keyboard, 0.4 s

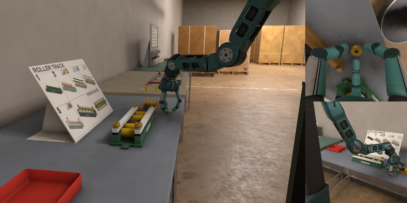R 78 322 1199, 0 100 0, 35 0 -93, 37, tips 0 -27 153, 23 13 152, -23 13 152. Base. Camera 349, 0 23 97, 100 0 0

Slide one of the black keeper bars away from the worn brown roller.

> a24 r37 s24 k5 e11
